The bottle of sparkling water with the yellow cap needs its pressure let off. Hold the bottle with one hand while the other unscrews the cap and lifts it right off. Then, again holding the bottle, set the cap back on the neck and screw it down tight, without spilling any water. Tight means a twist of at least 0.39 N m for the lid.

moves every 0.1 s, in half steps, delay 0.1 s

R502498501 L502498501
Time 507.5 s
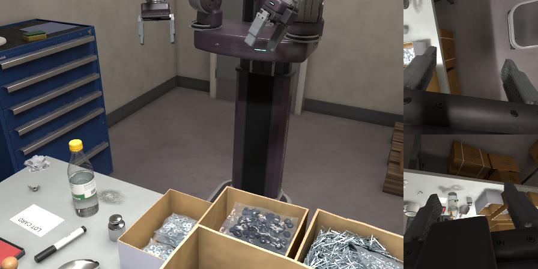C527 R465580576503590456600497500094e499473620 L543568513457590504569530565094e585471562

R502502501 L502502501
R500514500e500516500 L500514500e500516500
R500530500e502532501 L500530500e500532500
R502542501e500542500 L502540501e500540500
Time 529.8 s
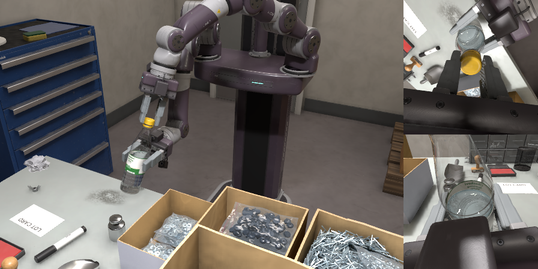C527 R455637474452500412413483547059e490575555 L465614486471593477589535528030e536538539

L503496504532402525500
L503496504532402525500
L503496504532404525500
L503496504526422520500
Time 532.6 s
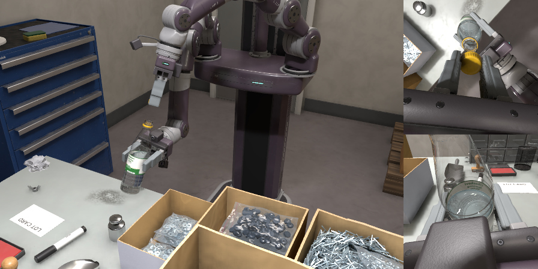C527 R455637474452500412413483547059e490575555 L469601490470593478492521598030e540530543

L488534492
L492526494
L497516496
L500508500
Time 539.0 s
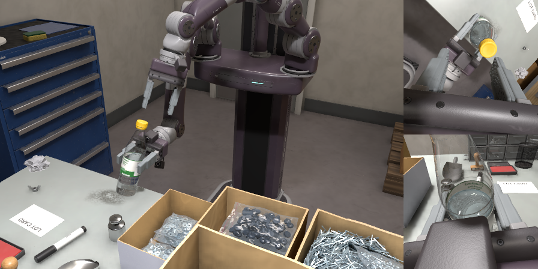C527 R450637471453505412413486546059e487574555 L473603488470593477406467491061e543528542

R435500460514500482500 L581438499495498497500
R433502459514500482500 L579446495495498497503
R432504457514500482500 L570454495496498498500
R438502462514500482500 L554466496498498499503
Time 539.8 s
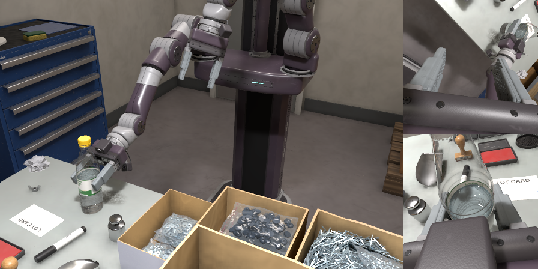C527 R424640453457532416411498545059e474582554 L498585486471591471406467491070e562511551

R492502498
R497500501
R499500502500500500500
hold
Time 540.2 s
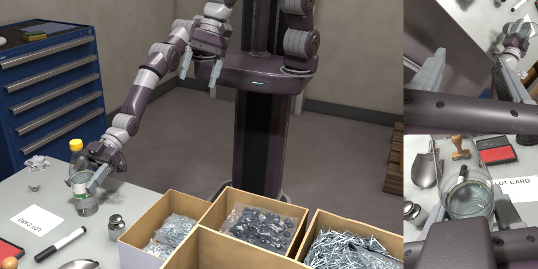C527 R421641452458534416411500545059e473586554 L499585486471591471406467491070e562511551

hold
R501496503
hold
hold
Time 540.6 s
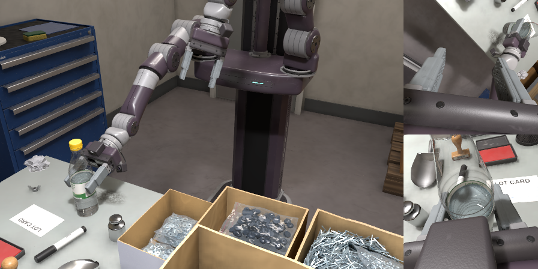C527 R421641452458534416411500545059e473586554 L499585486471591471406467491070e562511551

hold
hold
hold
hold
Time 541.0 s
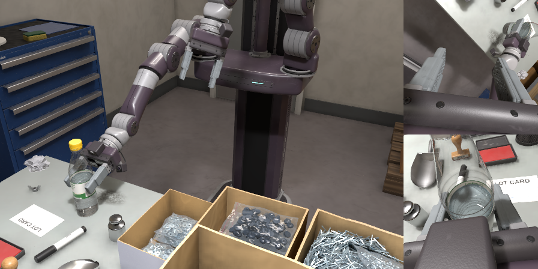C527 R421641452458534416411500545059e472586554 L499585486471591471406467491070e562511551

hold
R501496503500500500517
hold
hold
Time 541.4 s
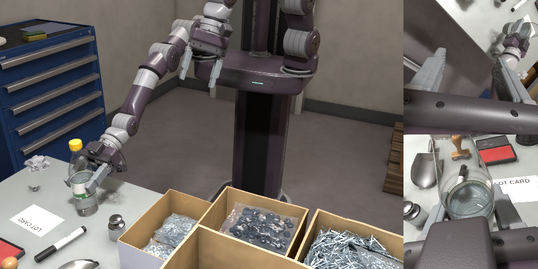C527 R421641452458534416411500545072e472586554 L499585486471591471406467491070e562511551

hold
R504498504500500500512
R510494516
R517488529
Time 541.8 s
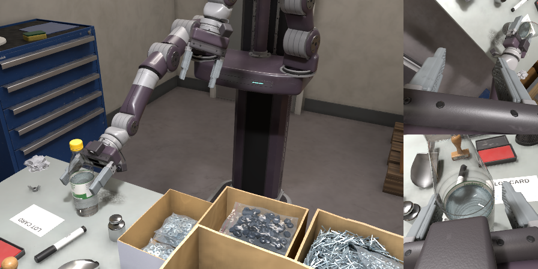C527 R421641452458534416411500545088e472586554 L499585486471591471406467491070e562511551

R524478546
R531468558
R535458567
R537454568
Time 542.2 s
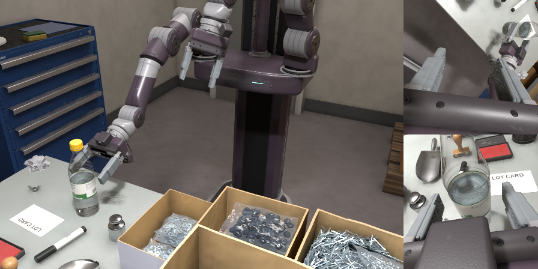C527 R426637461458534416411500545088e474571556 L499585486471591471406467491070e562511551

R533456559
R525460548
R517468533
R512478522
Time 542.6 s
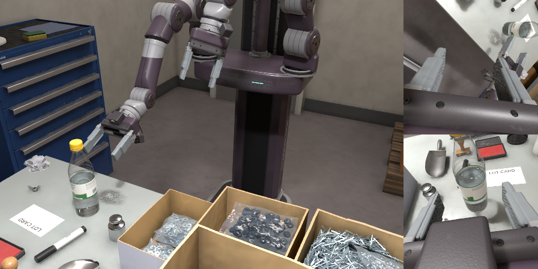C527 R433628474458534416411500545088e477554562 L499585486471591471406467491070e562511551

R506488510
R503496504
hold
hold
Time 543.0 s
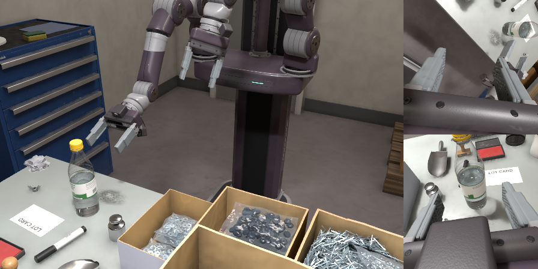C527 R434625477458534416411500545088e477551564 L499585486471591471406467491070e562511551

hold
hold
hold
hold
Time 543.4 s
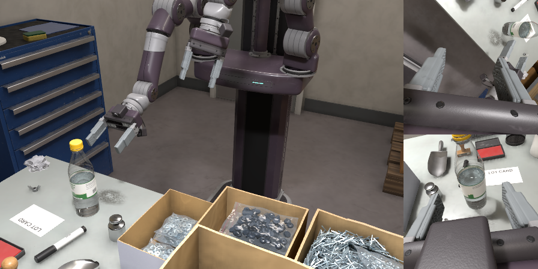C527 R434625477458534416411500545088e477551564 L499585486471591471406467491070e562511551

hold
hold
hold
hold
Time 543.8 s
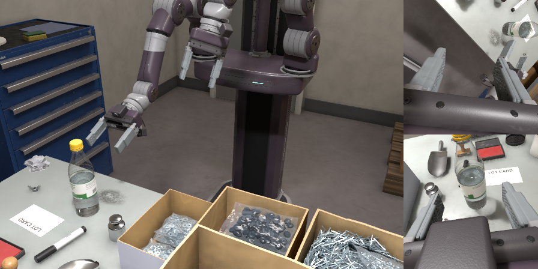C527 R434625477458534416411500545088e477551564 L499585486471591471406467491070e562511551

done
